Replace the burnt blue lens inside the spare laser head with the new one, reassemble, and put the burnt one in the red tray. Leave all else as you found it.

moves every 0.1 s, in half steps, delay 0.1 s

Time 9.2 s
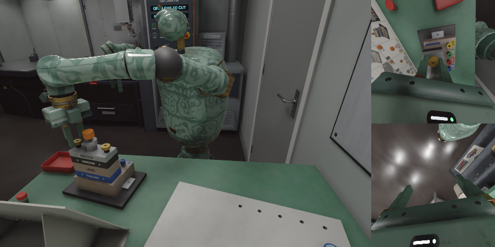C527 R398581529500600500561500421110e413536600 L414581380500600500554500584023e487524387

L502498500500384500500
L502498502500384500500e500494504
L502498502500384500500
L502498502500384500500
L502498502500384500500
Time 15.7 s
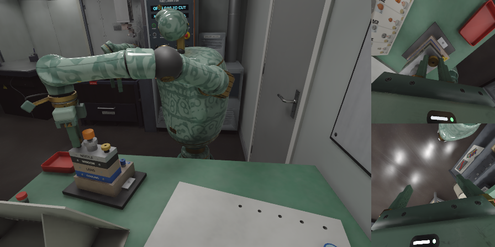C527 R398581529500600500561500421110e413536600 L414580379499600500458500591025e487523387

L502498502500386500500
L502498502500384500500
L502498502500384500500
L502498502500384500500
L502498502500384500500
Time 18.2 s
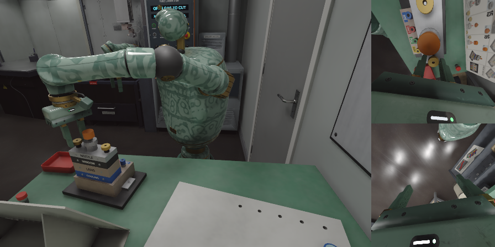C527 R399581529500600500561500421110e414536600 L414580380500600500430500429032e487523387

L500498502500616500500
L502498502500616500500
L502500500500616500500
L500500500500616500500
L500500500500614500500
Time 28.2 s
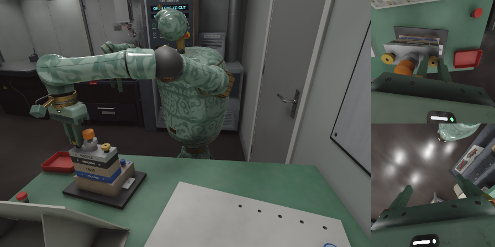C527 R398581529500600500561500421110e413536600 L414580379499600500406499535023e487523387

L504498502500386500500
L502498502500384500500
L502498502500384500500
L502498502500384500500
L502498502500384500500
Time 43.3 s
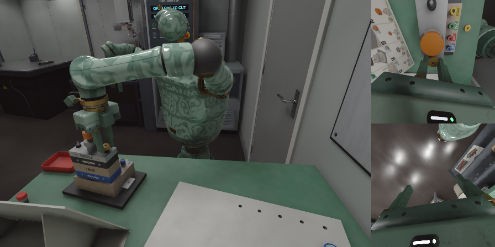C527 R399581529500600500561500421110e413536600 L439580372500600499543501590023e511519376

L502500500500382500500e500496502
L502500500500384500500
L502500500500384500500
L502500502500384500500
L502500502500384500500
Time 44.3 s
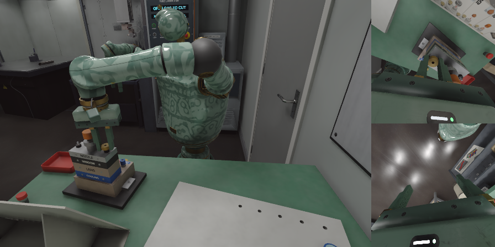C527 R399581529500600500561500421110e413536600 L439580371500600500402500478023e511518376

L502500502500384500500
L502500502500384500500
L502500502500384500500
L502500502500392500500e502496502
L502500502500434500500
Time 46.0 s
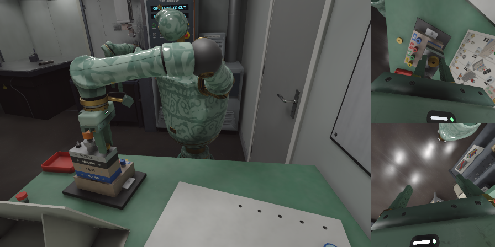C527 R399581529500600500561500421110e414536600 L439580372500600500487500401031e511518376

L500498500500616502500
L502498500498616500500
L502500500498616500500
L500500502500616500500
L500498502500616500500
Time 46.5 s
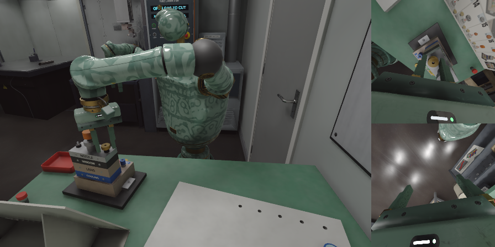C527 R399581529500600500561500421110e414536600 L439580371499600499407499464031e512519376

L500498500500616500500
L500498500500616500500e502492504
L502500500500616500500
L502500500500616500500
L502500500500616500500
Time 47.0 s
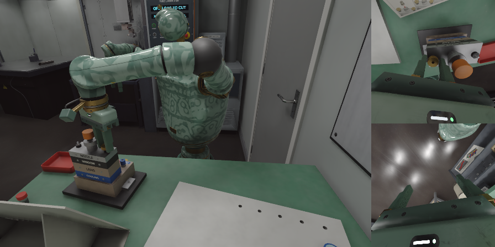C527 R399581529500600500561500421110e413536600 L439580372499600500427500568031e511518376

L500498500500614500500
L500498500500614500500
L500500500500616500500
L500500500500616502500
L502498500500616502500
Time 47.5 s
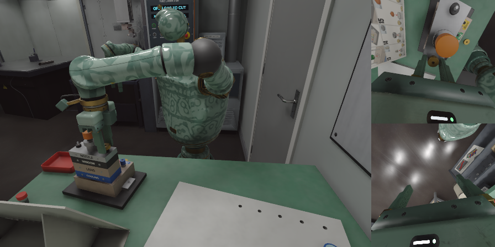C527 R399581529500600500561500421110e413536600 L439580371500600500529500596031e511519376

L502498502500616500500
L500498502500616500500
L500500500500616500500
L502500500500616500500e498494504
L502498500500616500500
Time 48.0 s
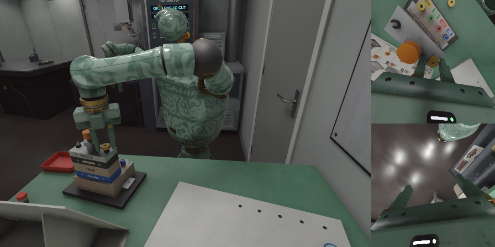C527 R399581529500600500561500421110e413536600 L439580372499600500599501516031e512519375

L500498500500616500500
L500500500500590500469
L502500500498542500500
hold
hold
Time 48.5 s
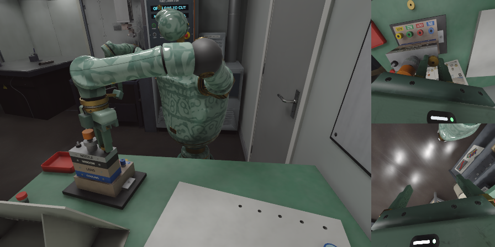C527 R399581529500600500561500421110e414536600 L439580371499600499577500436024e512518376

L502500502500472498500
L502500502500426500500
L502498502500394500500
L502500500502384500500
L502500500502384500500
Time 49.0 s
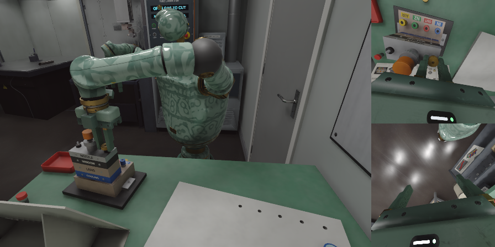C527 R398581529500600500561500421110e414536600 L439580371499600499598500479024e512518376

L502500500500386500500e500496502
L502500500500384500500
L502500500500384500500
L502500500500384500500
L502500500500384500500
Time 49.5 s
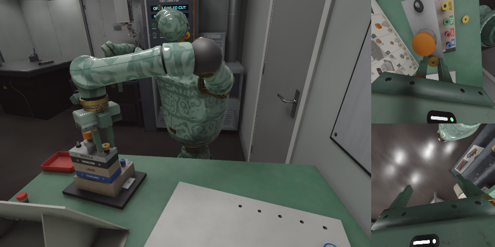C527 R399581529500600500561500421110e413536600 L439580371499600499562501578024e512518376

L502500500500384500500
L502500500500384500500e500496502
L502500500500384500500
L500500500500384500500
L502500500500384500500
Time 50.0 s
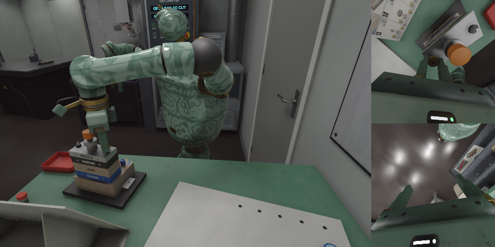C527 R399581529500600500561500421110e413536600 L439580372500600499457500590024e511518376

L502500500500384500500
L502500500500382500500
L502500500500384500500e500496502
L502500500500386500500
L502500500500384500500
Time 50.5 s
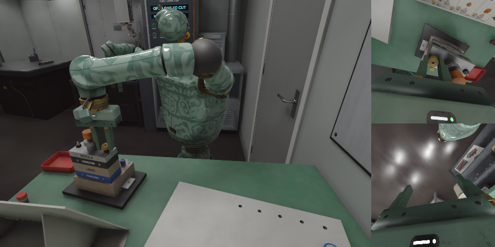C527 R398581529500600500561500421110e413536600 L439580372500600500400500500024e511518376

L502500500500382500500
L502500500500384500500
L502500500500384500500
L502500500500384500500
L502500500500412500500e500496502
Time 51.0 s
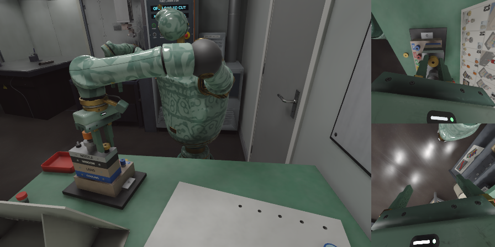C527 R398581529500600500561500421110e413536600 L439580372500600500456500410024e512519376

L502500500500458500500
hold
hold
L502500500500500500510
L502500500500500500507
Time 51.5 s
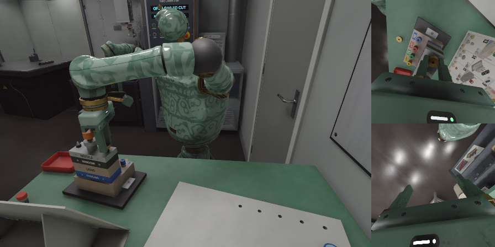C527 R398581529500600500561500421110e413536600 L439580372499600500495500400024e512518376

hold
hold
L500498500500510500500
L500498500500550500500
L500498500500594500500
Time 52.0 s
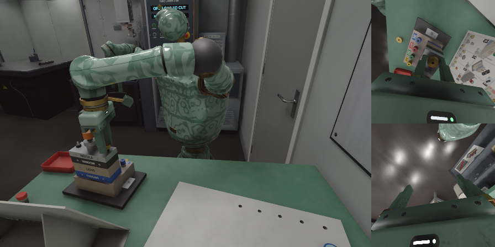C527 R399581529500600500561500421110e413536600 L439580371500600500493500400031e512518376

L500500500500612502500
L500500502500616502500
L500498502498616500500
L500498500498616500500
L502498500500616500500
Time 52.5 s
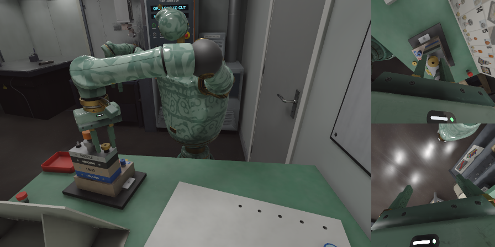C527 R399581529500600500561500421110e413536600 L439580372499600500411499454031e511519376

L502500500500614500500
L500500500500614500500
L500498500500616500500e500494504
L502498500500616500500
L502498502500616500500
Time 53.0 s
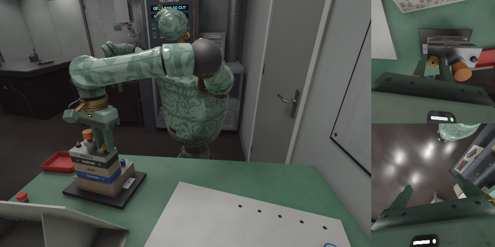C527 R399581529500600500561500421110e413536600 L439580371500600500419500559031e511518376

L502500500500616500500
L500500500500618500500
L500500500500616500500
L500500500500614500500
L502498500500616500500
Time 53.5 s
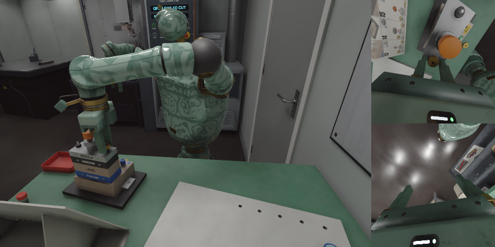C527 R399581529500600500561500421110e413536600 L439580371500600499518501598031e511519376

L502498500500616500500
L500498502502616500500
L500500502502616500500
L500500500500616500500e498494504
L502498500500616500500
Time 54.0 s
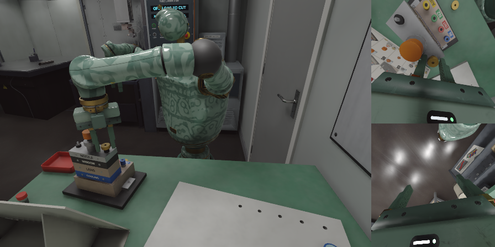C527 R399581529500600500561500421110e413536600 L439580372500600500596500527031e511519376

L502498500500614500500
L502500500500608500469
L500500500500566500500
L500500500500522500500
hold
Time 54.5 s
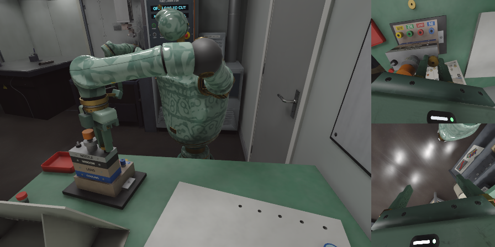C527 R399581529500600500561500421110e413536600 L439580372499600500578500437025e512518376

L500500500500492500500
L500500500500450500500
L500500500500406500500
L500500500500388500500
L500500500500384500500
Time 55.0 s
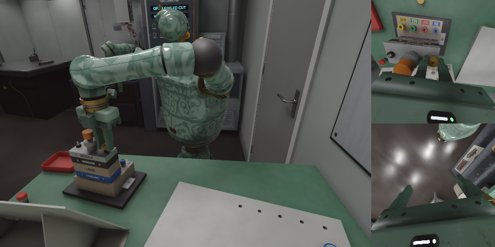C527 R399581529499600500561500421110e413536600 L439580372499600500595500468025e511519376

L500500500500384500500e502496502
L500500500500384500500
L502500500500384500500
L502500500500384500500
L502500500500384500500
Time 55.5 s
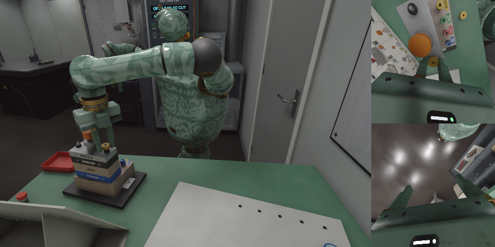C527 R399581529500600500561500421110e413536600 L439580372499600500570501571025e511518376

L502500500500384500500
L502500500500384500500e500496502
L502500500500384500500
L502500500500384500500
L502500500500384500500
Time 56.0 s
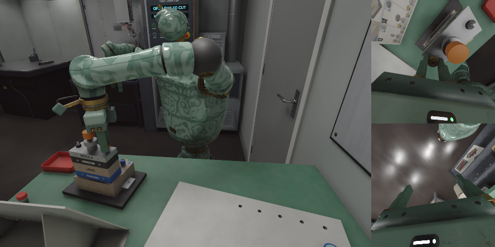C527 R398581529500600500561500421110e413536600 L439580371500600499466500594025e511518376

L502500500500386500500
L502500500500384500500
L502500500500384500500e500496502
L500500500500384500500
L500500500500384500500
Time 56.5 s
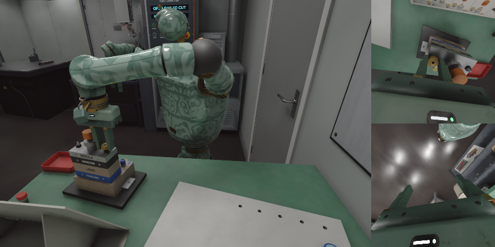C527 R399581529500600500561500421110e413536600 L439580371500600500401500512025e511518376

L500500500500384500500
L500500500500384500500
L500500500500386500500
L500500500500384500500e502496502
L500500500500392500500
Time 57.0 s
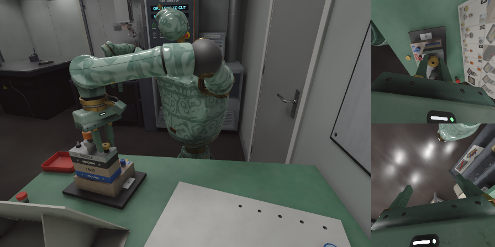C527 R399581529500600500561500421110e413536600 L439580371500600500446500416025e511519376

L500500500500434500500
L500500500500478500500
L500500500500496500500
hold
L500500500500500500510
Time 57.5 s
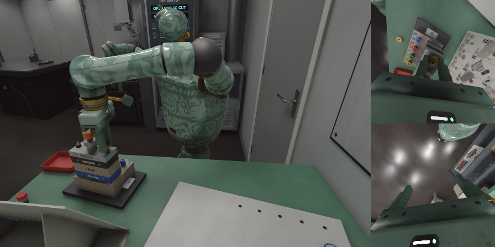C527 R399581529500600500561500421110e413536600 L439580372500600500495500400025e511518376

L500500500500500500506
hold
hold
L502498500500508500500
L502498500500550500500
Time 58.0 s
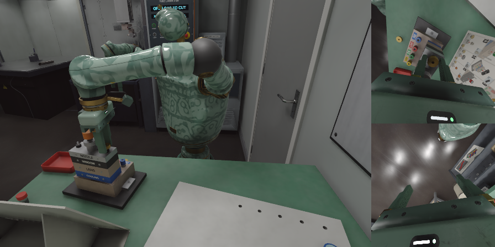C527 R399581529500600500561500421110e413536600 L439580371500600500495500400031e511518376

L500498500500594500500
L500500500500612500500
L500500502500616502500
L502498502500616502500
L502498500500616500500
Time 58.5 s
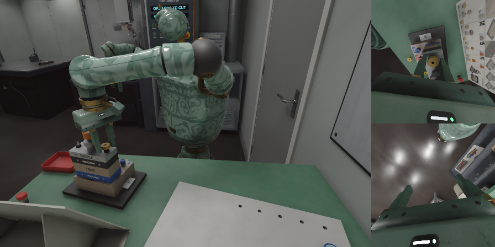C527 R399581529500600500561500421110e413536600 L439580371499600500424499435031e512519376

L500498500500616500500
L500500500500616500500
L502500500498616500500
L502500500498616500500e500494504
L500498500500616500500
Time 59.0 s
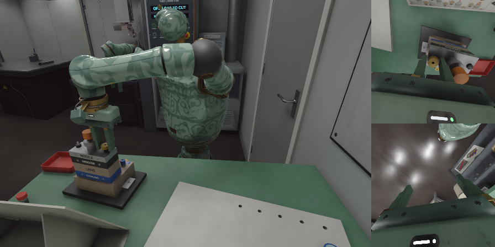C527 R399581529500600500561500421110e413536600 L439580371500600500408500540031e511519376

L500498502500616500500
L502500500500616500500
L502500500500616500500
L500498500500616500500
L500498500500616500500
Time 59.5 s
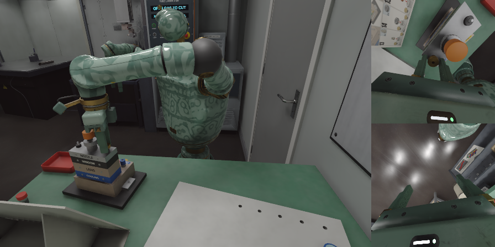C527 R399581529499600500561500421110e414536600 L439580371500600499496501600031e511518376

L500500502502616500500
L502500502502616500500
L502498500500616500500e498496502
L500498500500616500500
L500498500500614500500
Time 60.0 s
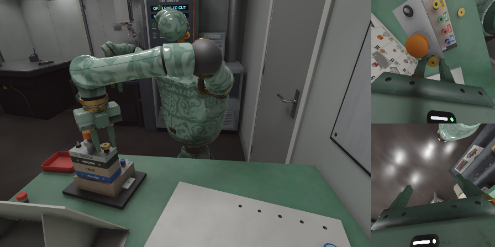C527 R399581529500600500561500421110e413536600 L439580372500600500588500547031e512518376

L502500500500614500500
L502500500500616500500
L500500500500608500469
L500498500500566500500
L500498500500522500500
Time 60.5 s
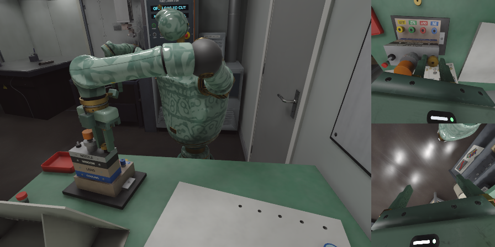C527 R399581529500600500561500421110e413536600 L439580372500600500583500444031e511519376

hold
L502498500500492500500
L502498500500450500500e500492504
L500498500500406500500
L500498500500388500500
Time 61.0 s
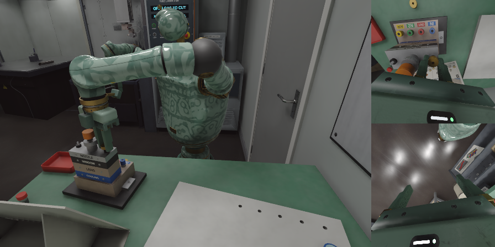C527 R399581529500600500561500421110e413536600 L439580372500600500586500449023e511518376

L500498500500386500500
L502498500500384500500
L502498500500382500500
L502498500500384500500
L502498500500384500500
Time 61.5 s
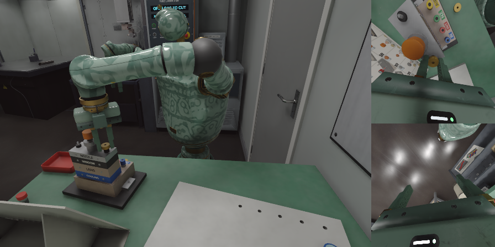C527 R398581529500600500561500421110e413536600 L439580372499600500584501554023e512518376

L502498500500384500500
L502498500500384500500e498494504
L502498500500384500500
L502498500500384500500
L502498500500384500500
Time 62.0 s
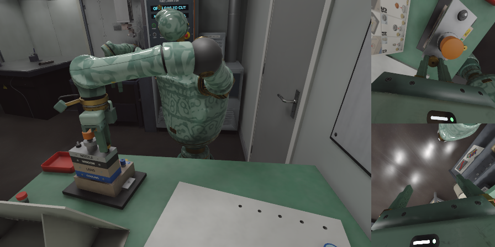C527 R399581529500600500561500421110e414536600 L439580372499600500489500599023e512518376

L502498500500384500500
L502498500500384500500
L502498500500384500500
L502498500500384500500
L502498500502384500500e498496502
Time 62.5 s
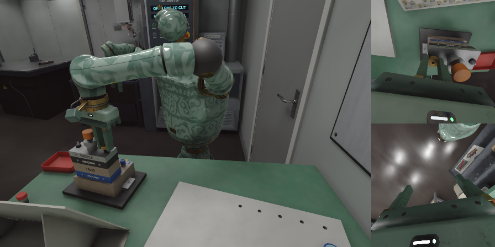C527 R398581529500600500561500421110e414536600 L439580371499600499406500533023e512519376

L502498500502384500500
L502498500500384500500
L502498500500384500500
L500498500500384500500
L500498500500384500500
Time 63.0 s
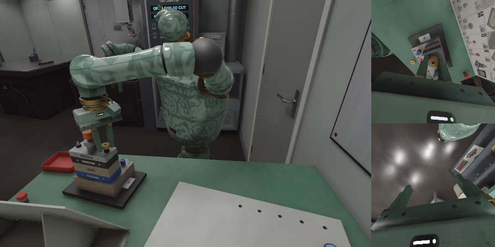C527 R398581529500600500561500421110e413536600 L439580371499600500429499430023e512518376

L500498500500392500500
L500498500500432500500
hold
hold
hold
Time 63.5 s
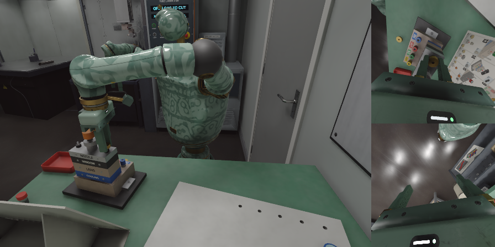C527 R399581529500600500561500421110e413536600 L439580372499600499495499400023e512519376

L500498500500500500510
L500498500500500500508
hold
L502500500
L502500500500526500500
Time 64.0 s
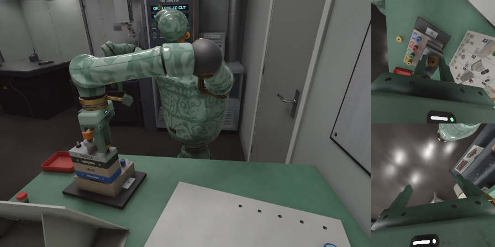C527 R399581529500600500561500421110e413536600 L439580371499600499495499400031e511519376

L502500500500574500500e500496502
L502500502500606500500
L500498502500616500500
L500500500500616500500
L500500500500616500500
